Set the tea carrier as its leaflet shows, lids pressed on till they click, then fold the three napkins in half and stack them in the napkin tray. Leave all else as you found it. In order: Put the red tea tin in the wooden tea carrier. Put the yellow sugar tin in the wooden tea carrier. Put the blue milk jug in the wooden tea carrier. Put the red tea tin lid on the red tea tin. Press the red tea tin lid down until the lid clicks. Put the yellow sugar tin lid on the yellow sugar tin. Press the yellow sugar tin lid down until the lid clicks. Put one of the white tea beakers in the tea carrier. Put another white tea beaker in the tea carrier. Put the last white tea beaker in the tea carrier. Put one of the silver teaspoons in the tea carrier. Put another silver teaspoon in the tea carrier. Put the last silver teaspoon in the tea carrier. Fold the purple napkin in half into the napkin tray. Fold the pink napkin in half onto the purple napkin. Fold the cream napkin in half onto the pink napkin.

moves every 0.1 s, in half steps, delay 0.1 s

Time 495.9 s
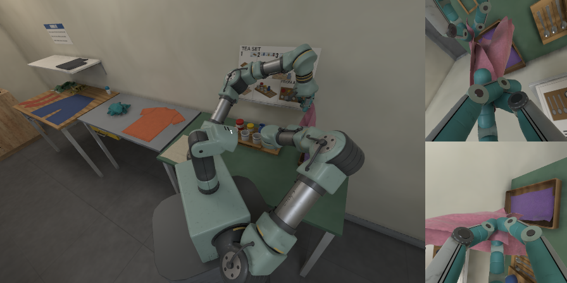C542 R584648415580541543456590498000t500496648i507504648m492507648e558591331 L584624433528596507419520556033t500481634i494522634m531502626e508594454

hold
hold
hold
hold
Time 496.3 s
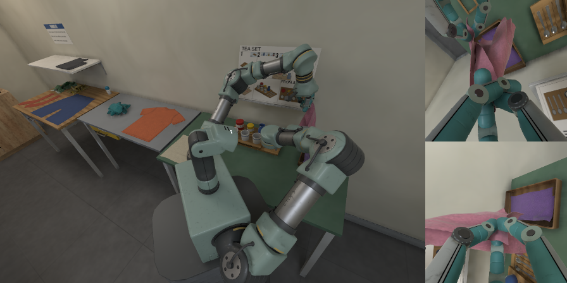C542 R584648415580541543456590498000t500496648i507504648m492507648e558591331 L584624433528596507419520556033t500481634i494522634m531502626e508594454

hold
hold
hold
hold
hold
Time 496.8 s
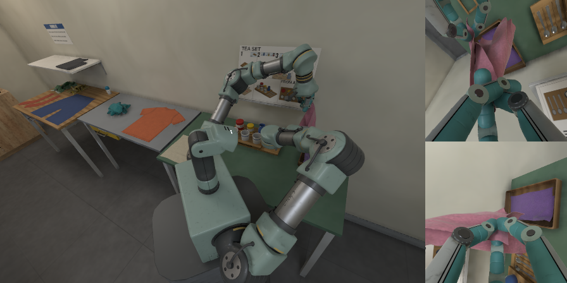C542 R584648415580541543456590498000t500496648i507504648m492507648e558591331 L584624433528596507419520556033t500481634i494522634m531502626e508594454

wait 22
R497494497 Lt500495494i477499482m500512494
R498494495501500503500 Lt500501500i485495492m493507503
R496490494500500504500 L497496497t500521509i504481507m471498516
R497488492500500506500 L496494499t500523513i510477512m469492520
R495484491501498509500 Lt500535515i518469513m458487522
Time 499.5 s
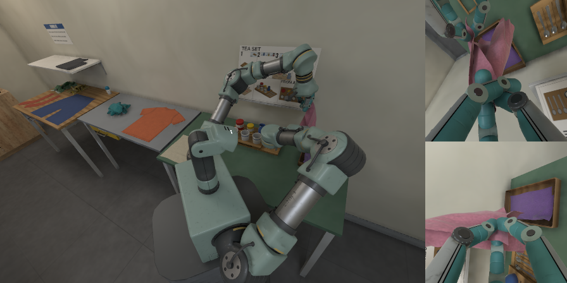C542 R583648415580542543454589498000t500496648i507504648m492507648e558591331 L584624433528596507419520555029t500483634i497523635m527501627e508594454

R495482490500498511500 L496494500i513471513m458492521
R495480490501498513500 L496494500t500529505i510473506m457493513
R494478489501498513500 L496492500t500512501i498480501m474501506
R494476487500498515500e510494474 L496492500t500502499i501494498m494500498
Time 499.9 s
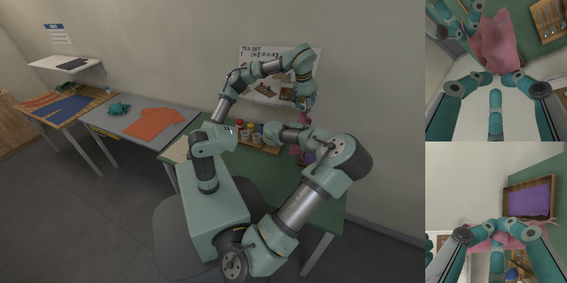C542 R583645414576547544449586497000t500496648i507504648m492507648e560590327 L584624433528596507419520555023t500520647i515492649m481491650e507594454

R495474485500498515500 L496492500t500521503i494505497m511504496
R495472485500498517500 L496494500t500514502i496508499m512502498
R495472485502498518500 L495494502t500498499i505500500m500497499
R494474487502498518500 L497492503t500495497i514493500m489492500
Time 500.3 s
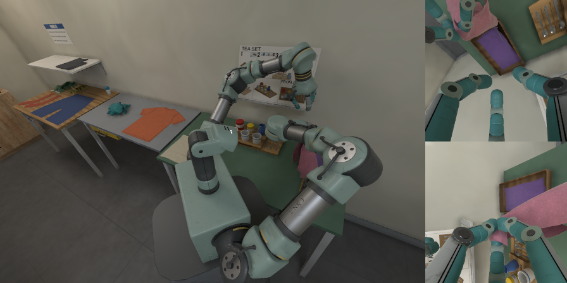C542 R582641412571554545441580497000t500496648i507504648m492507648e561589322 L583623434528596507419520555026t500534650i511492647m486493647e507594454

R494474487502498516500 L497492503t500491497i508496499m494496499
R492476486500498515500 L496492500t500505499i510495500m490494500
R494476487500498515500 L496492500t500502500i503499500m497498500
R494478487500498515500 L496492500t500508500i508496500m492495500
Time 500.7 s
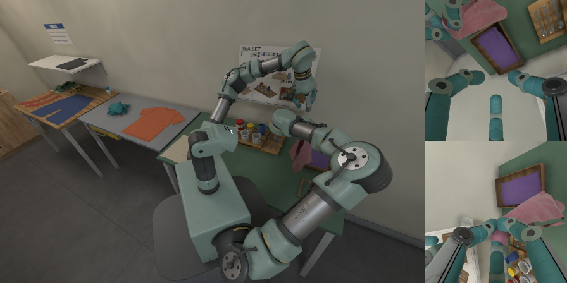C542 R581638410565561546433574497000t500496648i507504648m492507648e563588317 L583622435528596507419520555039t500528647i523486647m476486647e506593454

R495480490501498513500 L496494500t500502500i503498500m497498500
R495482490500500511500 Lt500507500i507496500m493496500
R497484492501500509500 L496496499t500503500i503498500m497499500
R497488492500500506500 L496494499t500507500i506497500m494497500
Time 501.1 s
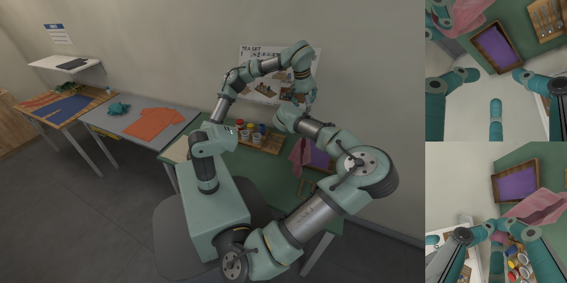C542 R580635409559565547428569496000t500496648i507504648m492506648e564588314 L583622435528596507419520555052t500534647i529483647m470483647e506593454

hold
R498494495 Li503498500
hold
L499498497
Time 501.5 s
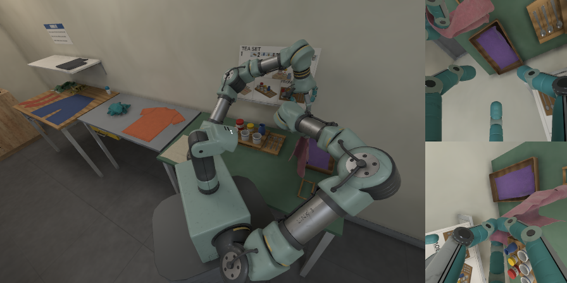C542 R580634408558567547426567496000t500496648i507504648m492506648e565588313 L582621435528596507419520555063t500540647i534481647m466481647e506593454

hold
hold
hold
hold
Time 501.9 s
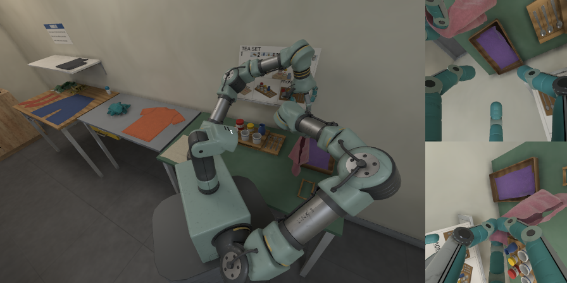C542 R580634408558567547426567496000t500496648i507504648m492506648e565588313 L582621436528596507419520555063t500540647i534480647m466480647e506593454

hold
hold
hold
hold
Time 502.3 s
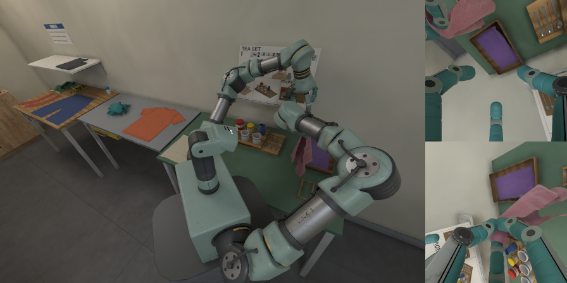C542 R580634408558567547426567496000t500496648i507504648m492506648e565588313 L582621436528596507419520555063t500540647i534480647m466480647e506593454

hold
hold
hold
hold
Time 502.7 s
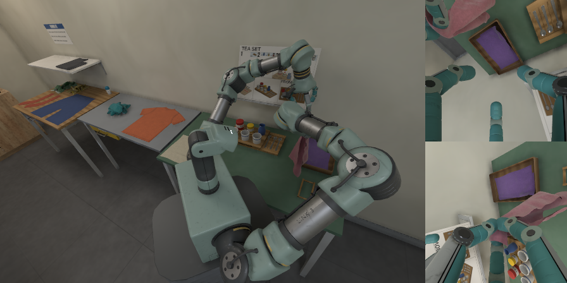C542 R580634408558567547426567496000t500496648i507504648m492506648e565588313 L582621436528596507419520555063t500540647i534480647m466480647e506593454

hold
hold
hold
hold
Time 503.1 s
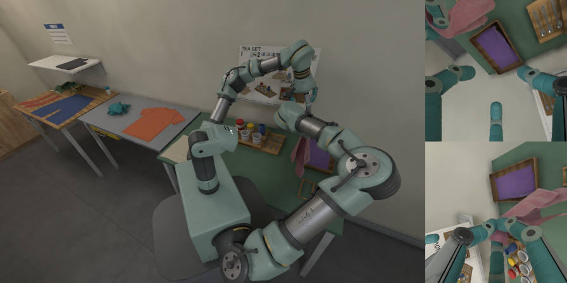C542 R580634408558567547426567496000t500496648i507504648m492506648e565588313 L582621436528596507419520555063t500540647i534480647m466480647e506593454

hold
hold
hold
hold
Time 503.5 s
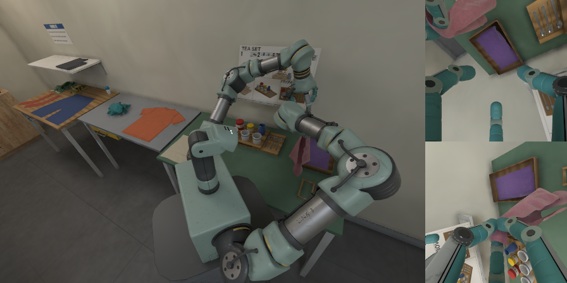C542 R580634408558567547426567496000t500496648i507504648m492506648e565588313 L582621436528596507419520555063t500540647i534480647m466480647e506593454

hold
hold
hold
hold
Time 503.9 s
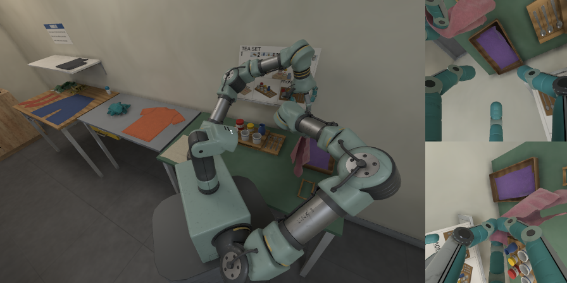C542 R580634408558567547426567496000t500496648i507504648m492506648e565588313 L582621436528596507419520555063t500540647i534480647m466480647e506593454

hold
hold
hold
hold
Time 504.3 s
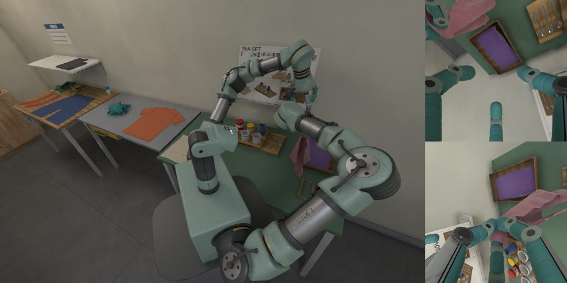C542 R580634408558567547426567496000t500496648i507504648m492506648e565588313 L582621436528596507419520555063t500540647i534480647m466480647e506593454

hold
hold
hold
hold
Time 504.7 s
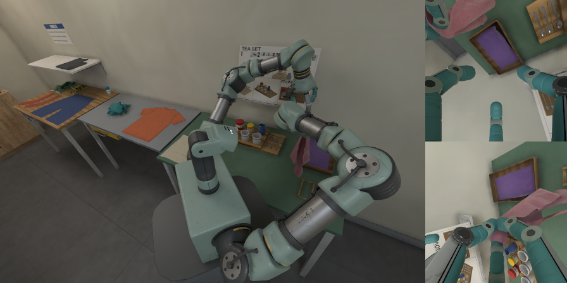C542 R580634408558567547426567496000t500496648i507504648m492506648e565588313 L582621436528596507419520555063t500540647i534480647m466480647e506593454

hold
hold
hold
hold
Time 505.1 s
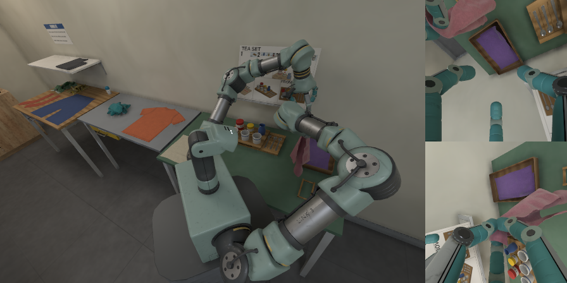C542 R580634408558567547426567496000t500496648i507504648m492506648e565588313 L582621436528596507419520555063t500540647i534480647m466480647e506593454

hold
hold
hold
hold
hold
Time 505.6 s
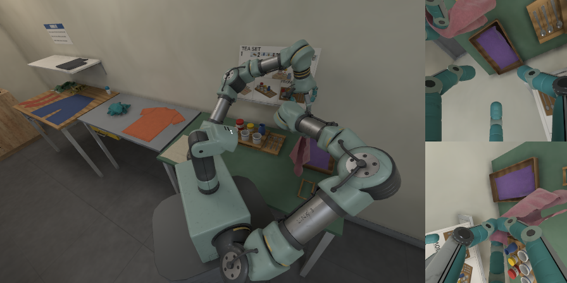C542 R580634408558567547426567496000t500496648i507504648m492506648e565588313 L582621436528596507419520555063t500540647i534480647m466480647e506593454

hold
hold
hold
hold
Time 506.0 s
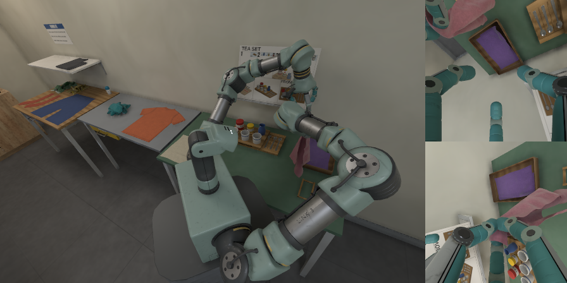C542 R580634408558567547426567496000t500496648i507504648m492506648e565588313 L582621436528596507419520555063t500540647i534480647m466480647e506593454

hold
hold
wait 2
R499498497501500503500 L497496497502502501500
R500496496502502505500 L494498500503514499500
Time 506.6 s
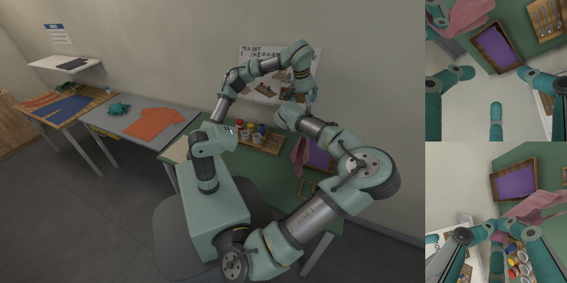C542 R580634408558567547426567496000t500496648i507504648m492506648e565588313 L582621436528596507419520555063t500540647i534480647m466480647e506593454

R501494496505506510500 L491498501505526498500t500499500m501500500
R502492494508510514500 L488500504508536497500
R501492496509512516500 L485500505510542495500
R504490495508512518500 L483500506510546495500
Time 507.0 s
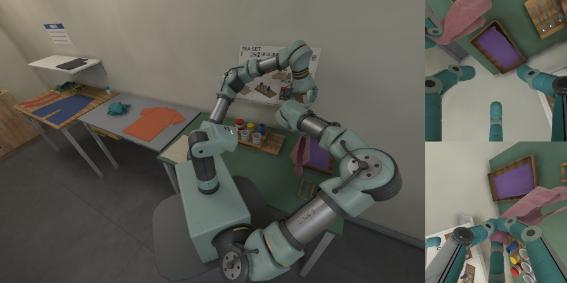C542 R580634408556569547423563499000t500496648i507504648m492506648e565589313 L581622436530595506427519565063t500539647i534480647m466480647e504594456

R504490495508514518500 L483500504510548495500t500499500i499501500
R504490495509514521500 L483502504512550496500
R504490495509516521500 L483502506513552494500t500498500m502501500
R505490493511516521500 L480504507516556493500t500499500m501501500
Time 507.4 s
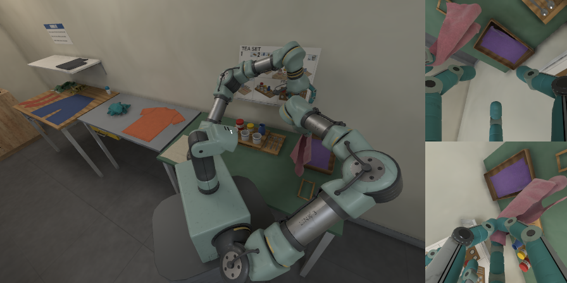C542 R581633408552572546417555509000t500496648i506504648m492507648e567590312 L579622437533594503448515584061t500538647i533481647m466480647e500595460

R505488493511518521500 L478504506516556493500i499500500
R505490493511518521500 L478504506516558493500
R505488493510518523500 L481506505516558491500t500499500i499501500m501501500
R507488494512518524500 L481506505516558491500e472516521
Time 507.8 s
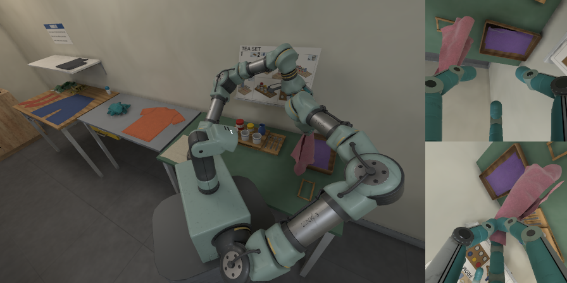C542 R582631407547576546412542521000t500496648i506504648m492506648e568592312 L576623439537593500479509597059t500537647i533481647m467481647e495598464

R507488494512520524500 L481508505517558489500t500498499i499501499m502501499e472516521
R507488494513520522500 L481508505520560488500t500499500i499500500m501500500
R505488493513520522500 L481510505521562489500i499500500m501500500
R505488493513522522500 L481510503525564486500
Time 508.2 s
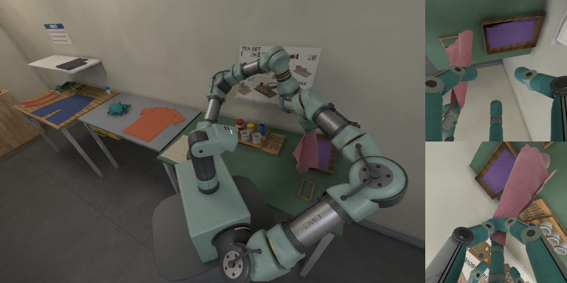C542 R583630407541579546410528533000t500496648i506504648m492507648e570594311 L573625440542591495515499599056t500536646i531482646m469482647e489601468

R505488493513522522500 L484510502525568486500t500499500m501501500
R507488492511522521500 L485510500528570483500i499501500
R507488492511522521500 L487512501531572482500m501501500
R507488492512524520500 L487512499533572481500t500499500i499501500
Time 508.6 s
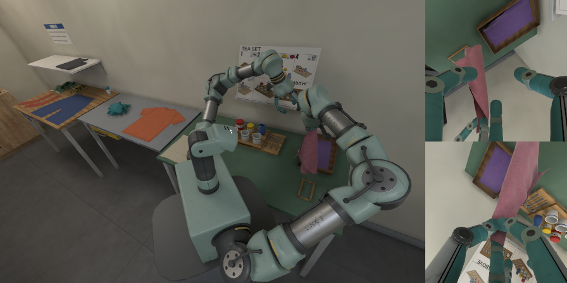C542 R584628406536581547412513546000t500496648i506504648m492507648e571595310 L571627441547588491551482584055t500535647i531482647m469482647e485605471

R505488493512526520500 L490512498533572481500m501501500
R507488494512526518500 L491512494532570478500t500499500i499501500
R507486492511526517500 L493514495530566477500t500499500i499500500m501501500
R507488492511526517500 L491516494531562476500i499500500m501500500
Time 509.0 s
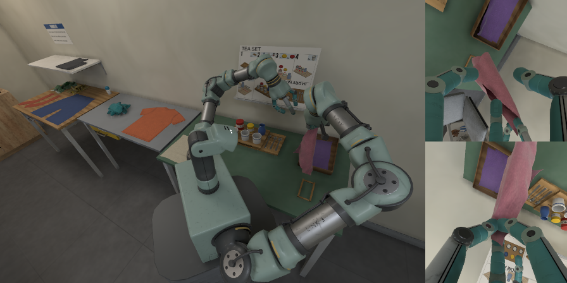C542 R585627405534582547419499559000t500496648i506505648m493508648e572596310 L569630441552585486577461550053t500534647i530483647m470483647e480610475

R505488493511526517500 L492516493532562474500t500499500i499500500m501500500
R505488493509526516500 L490518492534562473500t500499500i499501500
R505488493509526516500 L491520490537564472500
R505488493509526516500 L491520490538564470500t500496499i495503499m505503499
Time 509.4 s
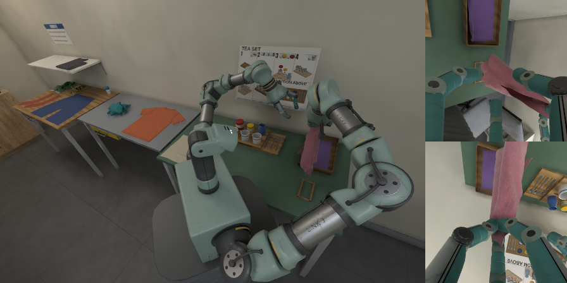C542 R587625405533582547430488571000t500496648i506505648m493508648e572597310 L568633440558579481582443511051t500533647i529483646m471483647e476615477

R507488494509526516500 L492520488540564470500t500499500i499500500m501500500e474528511
R507488494507526516500 L492520488541564471500t500496499i496502499m505503499e477524508
R507488494507526516500 L492522486541562471500t500499500i499500500m501501500e480522507
R505488493506526517500 L492522486541558473500t500501500i500500501m499500500
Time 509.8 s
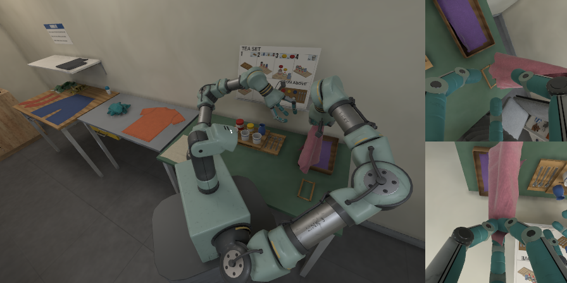C542 R588624404532583545444478580000t500496648i506505648m493508648e572596310 L567637439563574476566433467045t500531646i526485646m474485646e471620479

R505488493506526517500 L493522484540554475500t500501501m499499501
R505488493507526516500 L491522484539550477500
R505488493505526515500 L491522484539548477500i499501500m501500500
R505488493505524515500 L492522482538546474500t500499500i500501500m500501500
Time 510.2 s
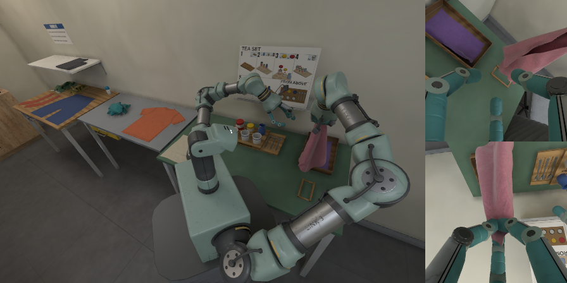C542 R589622403530585544459470586000t500496648i506505648m493508648e571596311 L566641437565570472539437433045t500531647i526485647m474485647e468624481

R505490493505524515500 L492522482536544473500i499501500m500501500
R505490493503524514500 L492522482537542472500
R505490493503524514500 L494522483535542471500t500499500m501500500
R504490495503524514500 L494522483535542471500
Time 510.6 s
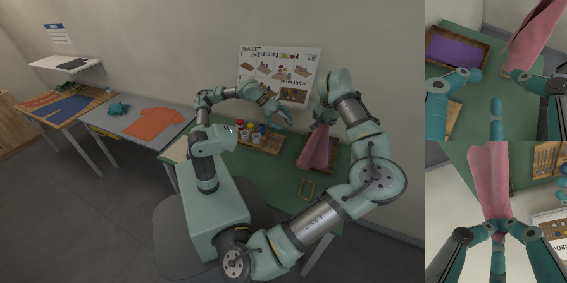C542 R590621403529586541475465590000t500496648i506505648m493508648e570595313 L565645434568567469510450414044t500530647i526486647m474485647e465628481

R504490495502522511500 L494520483533540470500
R504490495502522511500 L494520483533538470500
R504492495503520510500 L493518484531536471500t500499500i499500500
R502492494503520510500 L495518485530534473500
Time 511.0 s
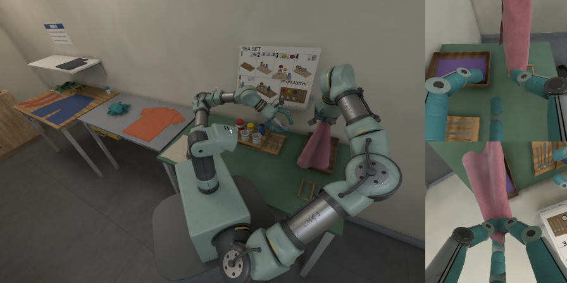C542 R591619402528588539491463592000t500496648i506505648m493508648e569594315 L565649431571561465481470407042t500529647i525486647m475485647e462632482

R502492494501518509500 L495516485528532472500
R502492494501518509500 L495516485525528473500
R502494494500516506500 L497514486522526476500
R501496496500510504500 L497508490517516485500
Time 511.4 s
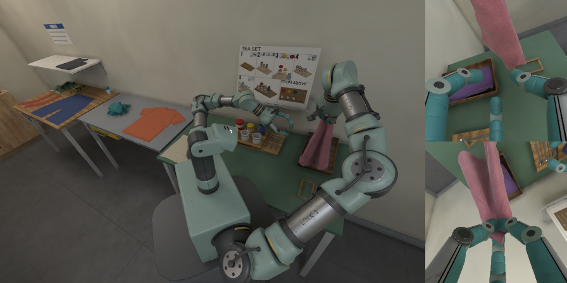C542 R592618402527589536503462592000t500496648i506505648m493508648e567593316 L564652429574555461459491409041t500528647i524486647m475485647e459635482

R500496496 L498502493
L498498495503502497500
hold
hold
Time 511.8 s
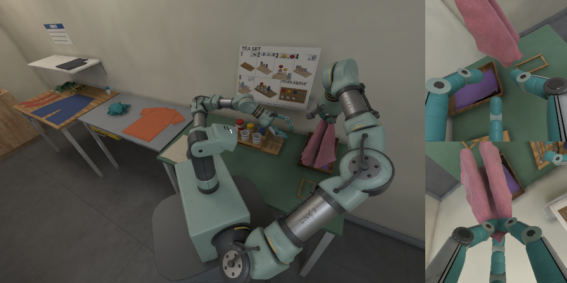C542 R593618402527590535508462592000t500496648i506505648m493508648e567593317 L564654428575553460452500412041t500528647i524486647m475485647e458636482

L499496497
hold
hold
hold
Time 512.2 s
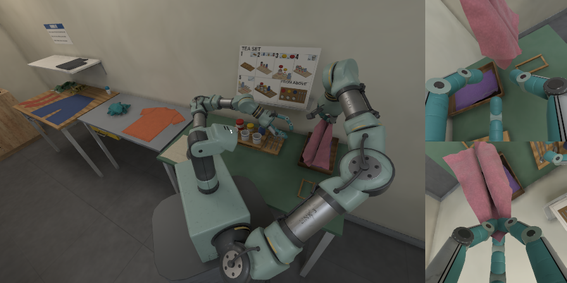C542 R593618402527590535508462592000t500496648i506505648m493508648e567593317 L564654428575553460452500412041t500528647i524486647m475485647e458636482

hold
hold
hold
hold
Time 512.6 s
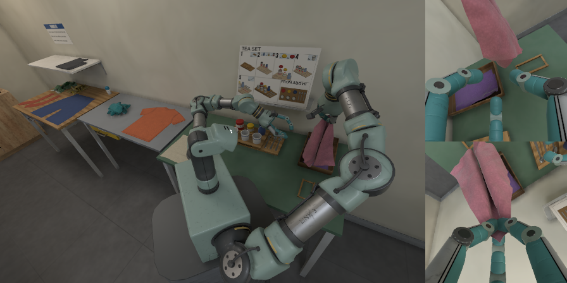C542 R593618402527590535508462592000t500496648i506505648m493508648e567593317 L564654428575553460452500412041t500528647i524486647m475485647e458636482

hold
hold
hold
hold
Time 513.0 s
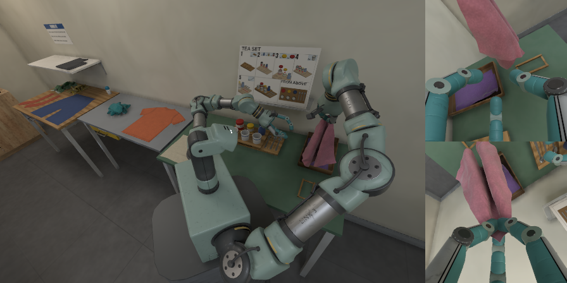C542 R593618402527590535508462592000t500496648i506505648m493508648e567593317 L564654428575553460452500412041t500528647i524486647m475485647e458636482

hold
hold
hold
hold
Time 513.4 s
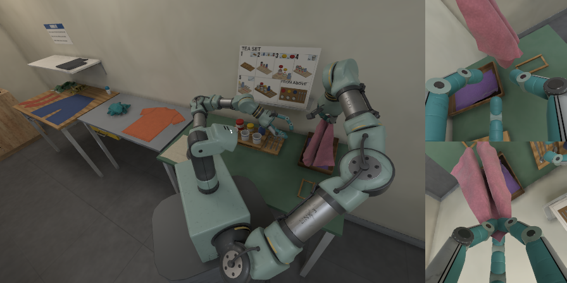C542 R593618402527590535508462592000t500496648i506505648m493508648e567593317 L564654428575553460452500412041t500528647i524486647m475485647e458636482

hold
hold
hold
hold
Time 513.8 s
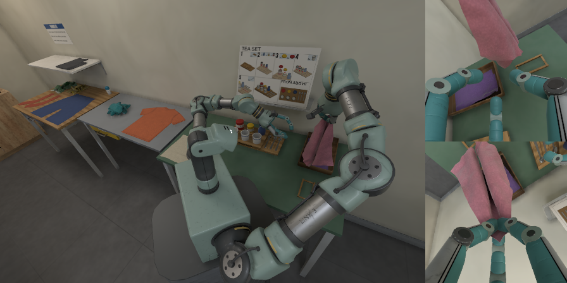C542 R593618402527590535508462592000t500496648i506505648m493508648e567593317 L564654428575553460452500412041t500528647i524486647m475485647e458636482

hold
hold
hold
hold
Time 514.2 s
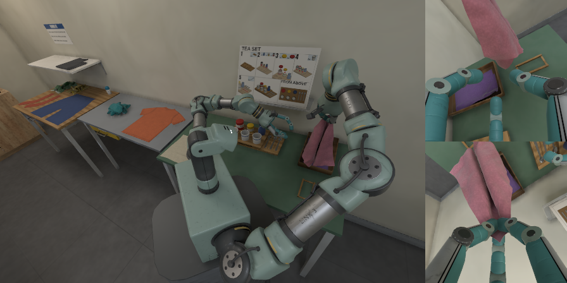C542 R593618402527590535508462592000t500496648i506505648m493508648e567593317 L564654428575553460452500412041t500528647i524486647m475485647e458636482

hold
hold
hold
hold
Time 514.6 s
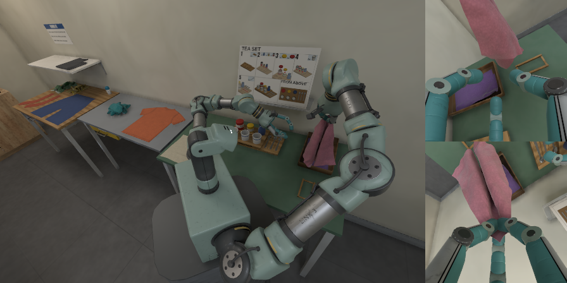C542 R593618402527590535508462592000t500496648i506505648m493508648e567593317 L564654428575553460452500412041t500528647i524486647m475485647e458636482

hold
hold
hold
hold
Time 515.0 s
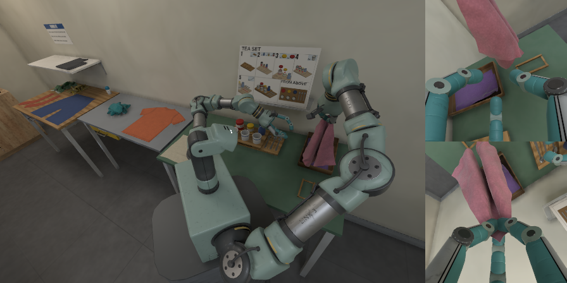C542 R593618402527590535508462592000t500496648i506505648m493508648e567593317 L564654428575553460452500412041t500528647i524486647m475485647e458636482

hold
hold
hold
hold
hold
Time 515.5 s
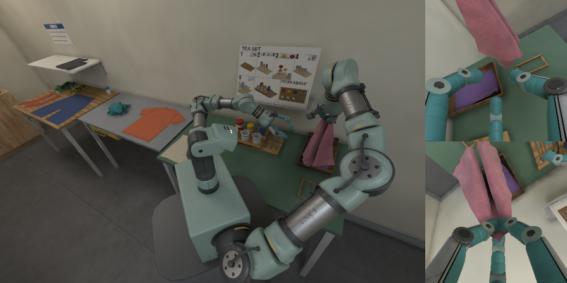C542 R593618402527590535508462592000t500496648i506505648m493508648e567593317 L564654428575553460452500412041t500528647i524486647m475485647e458636482

hold
hold
hold
hold
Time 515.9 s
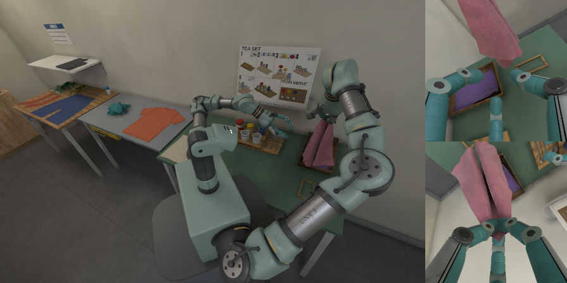C542 R593618402527590535508462592000t500496648i506505648m493508648e567593317 L564654428575553460452500412041t500528647i524486647m475485647e458636482

hold
hold
hold
hold
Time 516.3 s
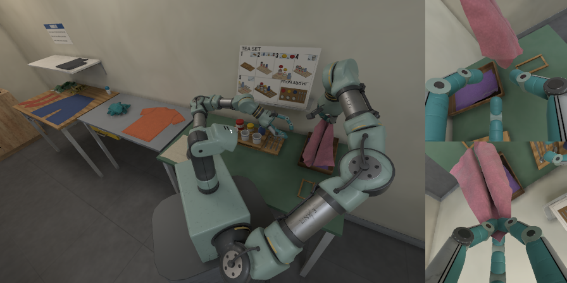C542 R593618402527590535508462592000t500496648i506505648m493508648e567593317 L564654428575553460452500412041t500528647i524486647m475485647e458636482

hold
hold
hold
hold
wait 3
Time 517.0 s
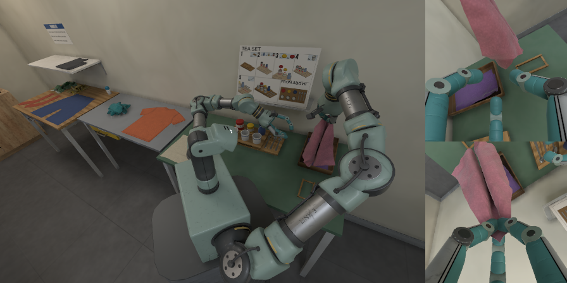C542 R593618402527590535508462592000t500496648i506505648m493508648e567593317 L564654428575553460452500412041t500528647i524486647m475485647e458636482

hold
hold
hold
hold
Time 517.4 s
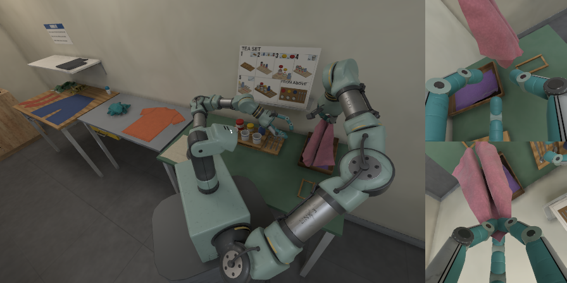C542 R593618402527590535508462592000t500496648i506505648m493508648e567593317 L564654428575553460452500412041t500528647i524486647m475485647e458636482

hold
hold
hold
hold
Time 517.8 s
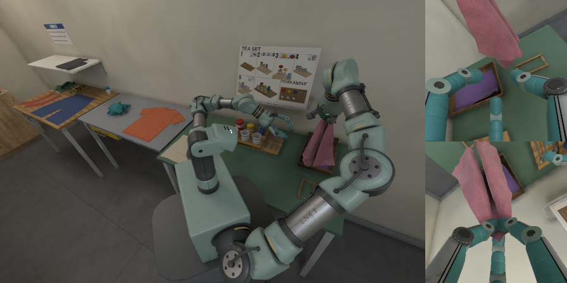C542 R593618402527590535508462592000t500496648i506505648m493508648e567593317 L564654428575553460452500412041t500528647i524486647m475485647e458636482

hold
hold
R498498495500494500500 L499498497495500502500
R499498491499488502500 L500498500491498505500
R498500489497480501500 L501500503486496508500
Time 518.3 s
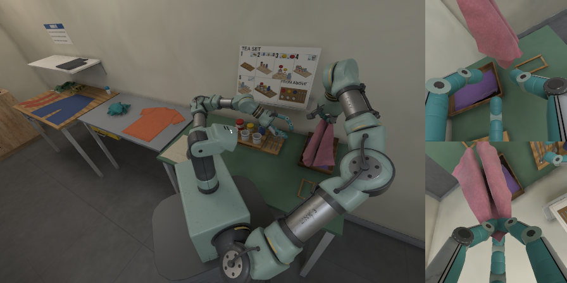C542 R592618402526590535506462592000t500496648i506505648m493508648e567593317 L564654428574553459452499412041t500528647i524486647m475485647e458636482

R499500487497478501500 L503500503486496509500
R497500486497474501500 L504500501484494509500
R497500486497472501500 L503500503481494510500
R497500486497470501500 L504500501481494510500
